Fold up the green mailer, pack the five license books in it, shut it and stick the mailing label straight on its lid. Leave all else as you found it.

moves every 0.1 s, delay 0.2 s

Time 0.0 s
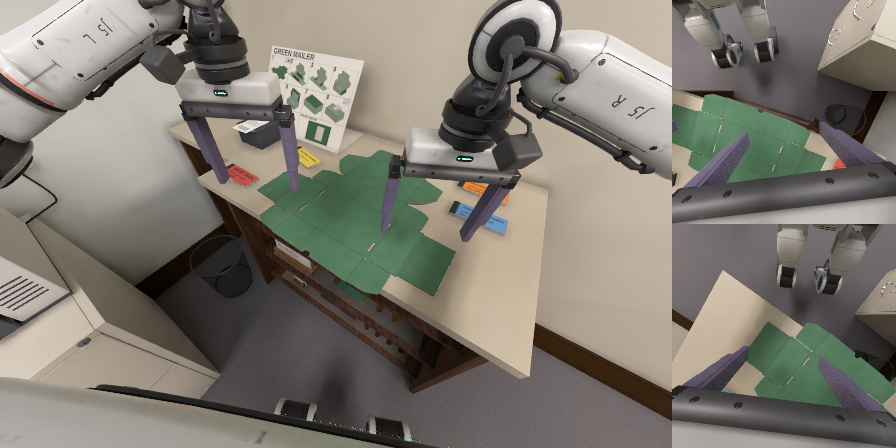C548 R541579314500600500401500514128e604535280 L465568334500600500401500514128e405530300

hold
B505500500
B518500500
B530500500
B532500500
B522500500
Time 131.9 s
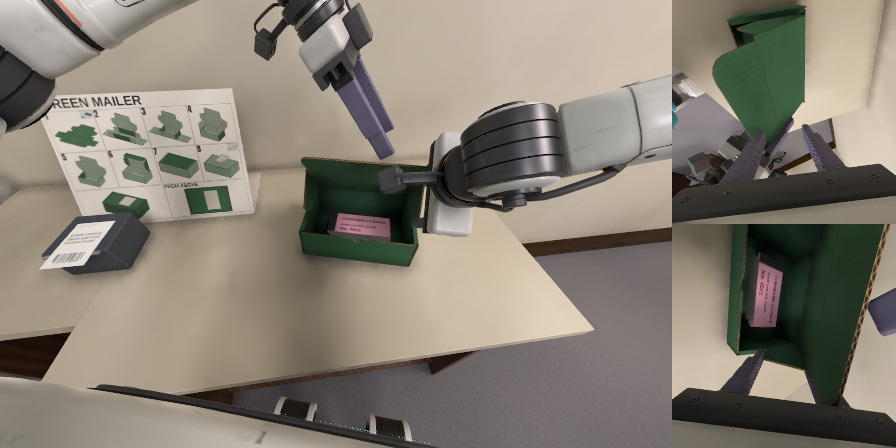C548 R543579332509578562511437577071e600494266 L523550334557582495514497599067e420516303

L498524491
L498526496
L499526501e497508501
L500526506e500508502
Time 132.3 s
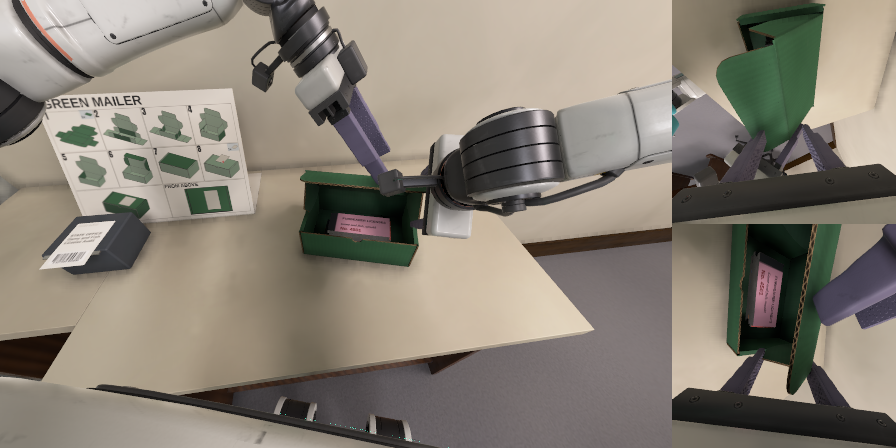C548 R543579332509577563511436576071e600494266 L522558330558581495514497599067e416520303

L500523510499500501500e502511503
L501519512497500501500e507508504
L501515512500500501483e506505503
L501512512508500499500
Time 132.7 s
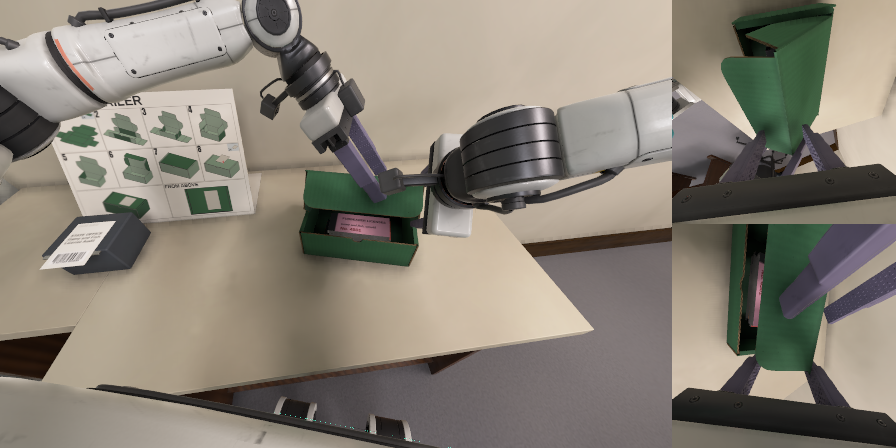C548 R543579332509577563511437577071e600494266 L522567332558581492514499599067e417524304

L500509510512500499500
L499505506
L499503504503499500500
L499500503
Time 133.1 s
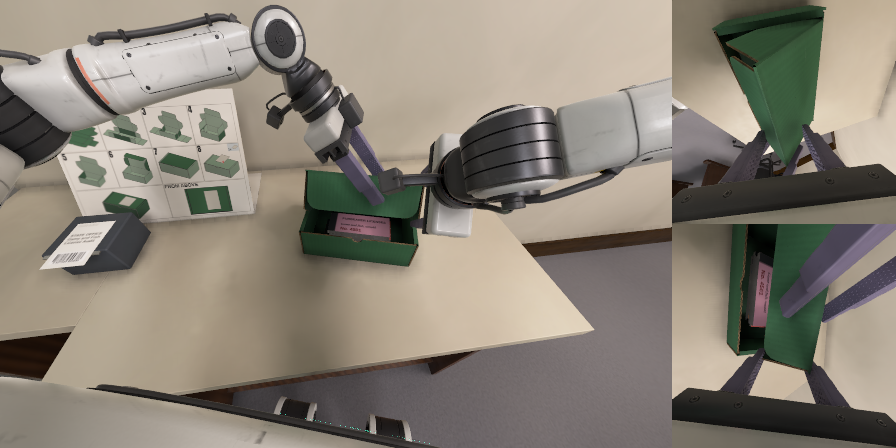C548 R543579332509577563511437577071e600494266 L523571335558581499515491598057e415525304

hold
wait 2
R500499499501500499516
hold
hold
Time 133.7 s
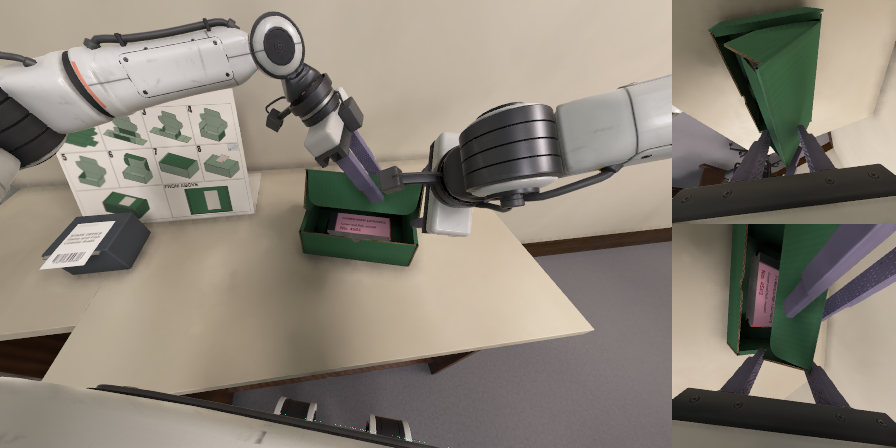C548 R543579332510578562511437577071e600494266 L522572335559581500514490598051e415525304

R500500500
hold
hold
R508500499e506498494
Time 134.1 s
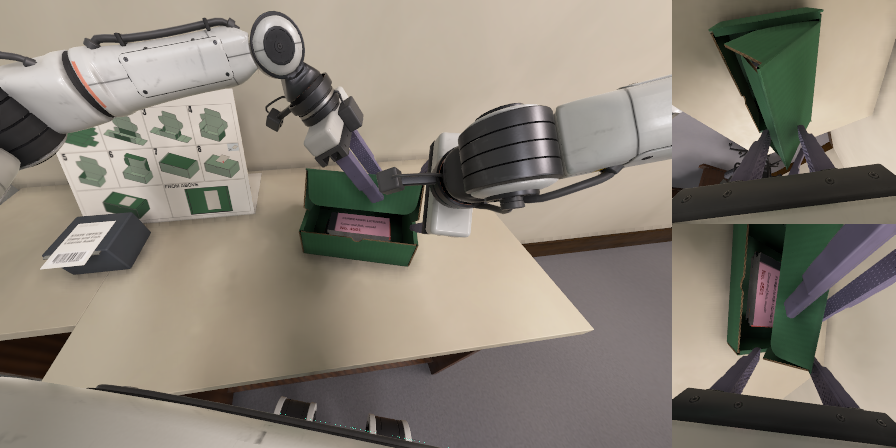C548 R543579332510577563511436576087e600494267 L522571336559581500514490598051e415525304

R524500497e520501484
R538498499 L499504500504500500500
R545494504e543519472 L499510495511500499500
R549489508e543524469 L498515492516500498500
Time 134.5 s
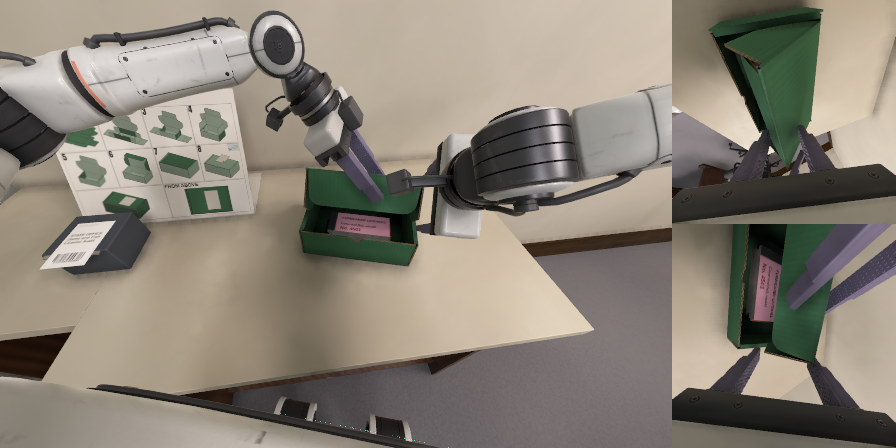C548 R550579331510577563510436576087e608495261 L522571336559581501514489598051e414525304

R550489510e539527469 L498517491517500498500
R541491508e527522475 L498518491517500498500
R521497504 L498519492517500498500
L499516492514500499504
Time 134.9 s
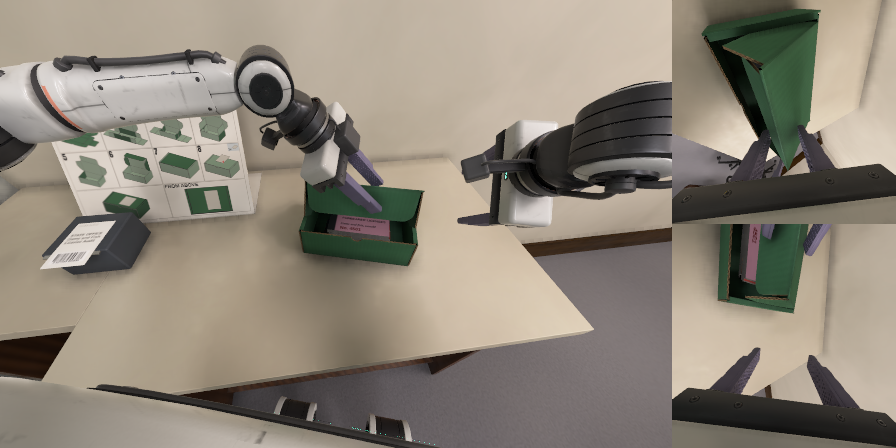C548 R571574335510577563511436576087e624506248 L522577332561576520513465593051e407525300

L499513493
L499509493497501501513
L499506492488501502500e504494501
R500500500 L499501494483500503508
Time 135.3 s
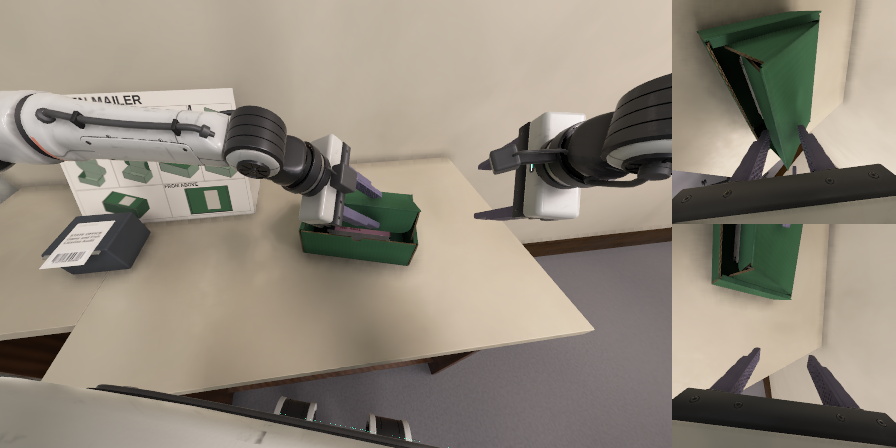C548 R574574335510577563511436576087e625506247 L521582329562571532512451586062e405527300

L499501493481500503500
L499501493481500503508
L499501492481500503500
L499503492482501503505
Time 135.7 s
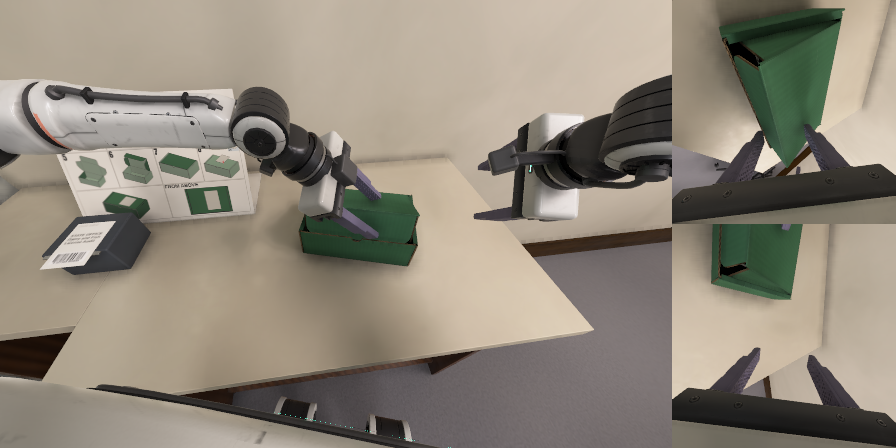C548 R574574335510577563510436576087e625506247 L521583326560579514513473595082e407526301

L500508492482501503500
L500511493482500503503
L500510494483500502500e512510506
L500510497486500502500e511508505
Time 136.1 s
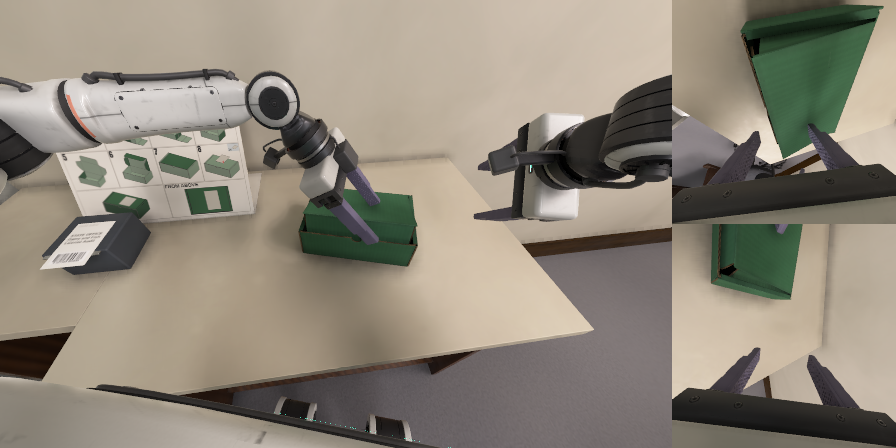C548 R574574335510577563511436576087e625506247 L521585324557582492514500599091e412530304

L500510499489500502500e510507504
L500509499492500501500
L500506499496500501500
hold
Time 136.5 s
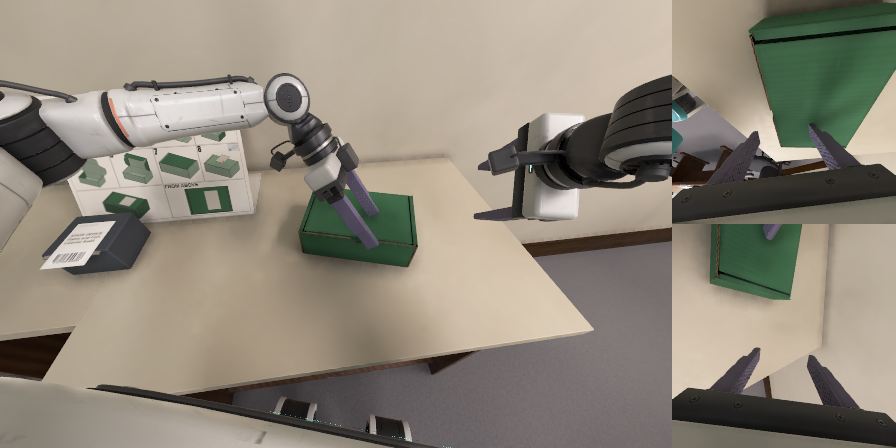C548 R574573335510577563511436576087e625506247 L520587323555580477514518597090e416532305

hold
hold
hold
L494483497500500501503
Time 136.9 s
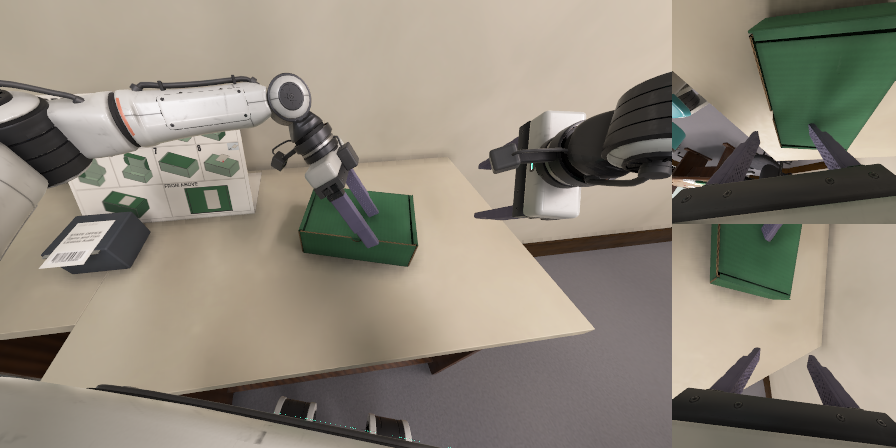C548 R574573335510577563511436576087e625506247 L521587323555580477514519597090e416532305

L485465495502500500495
L469469492507499498500
L454488488510499498489e447493472
L447498487512499497500e442498463
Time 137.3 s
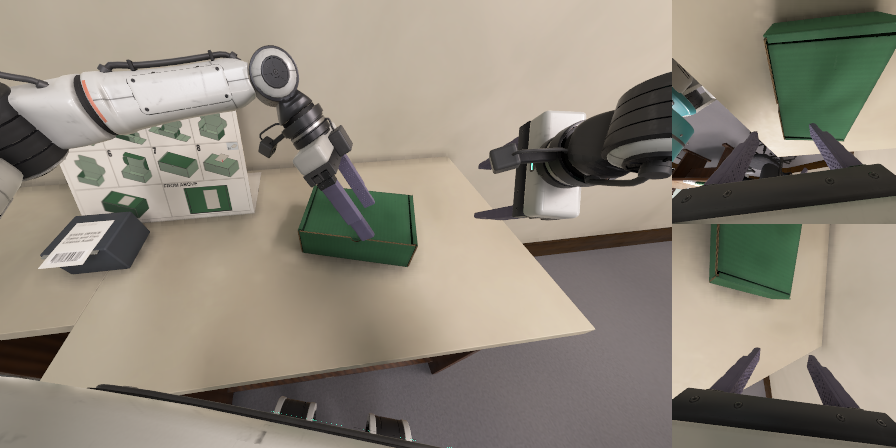C548 R574573335510577563511436576087e624506247 L513577321556581481513514598093e407528301

L446502487513499497496
L446503487513499497500
L446502486512499497497
L446502486512499497500
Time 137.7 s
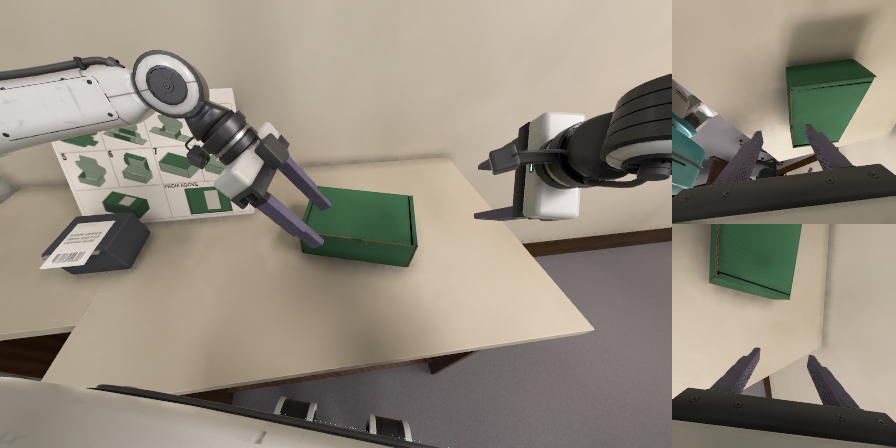C548 R574574335510577563511436576087e625506247 L490578315560580499511493599078e382530281

L446502487513500498496
L446503487513500498500
L446502487512499497497
L446502486512499497500e492513415
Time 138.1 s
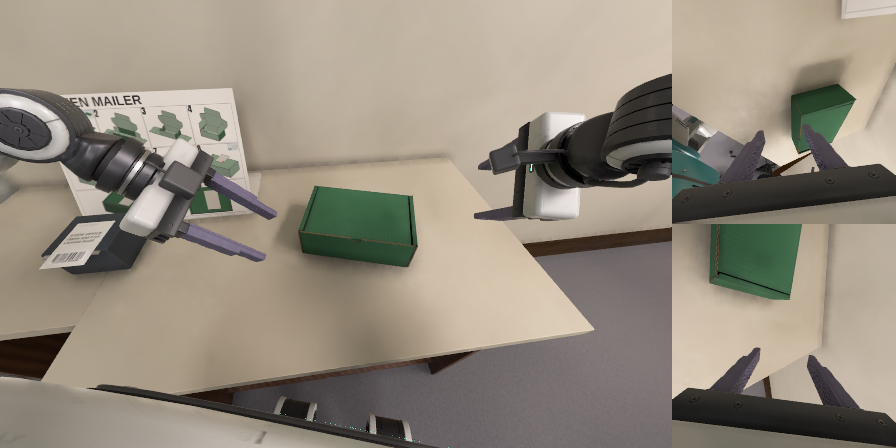C548 R574574335510577563511436576087e625506247 L466579309564576516508473596071e366537250

L446502486513499498496e503517420
L446501487513499498500e511520423
L445501487512499497496e518521431
L445501486512499497500e523520442
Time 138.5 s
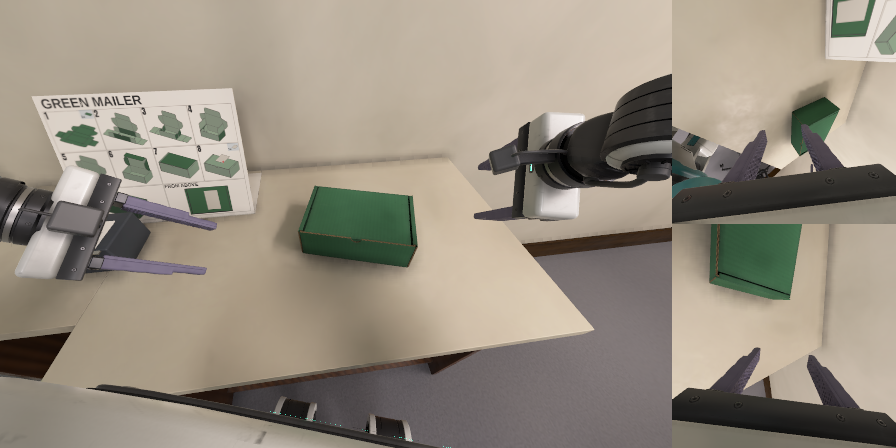C548 R574574335510577563511436576087e625506247 L442579302566568532505454589064e367544213

L445501486513499498497e525521454
L445501487513499498500e524523464
L444501487513499497496e521523476
L444501486512499497500e517520484
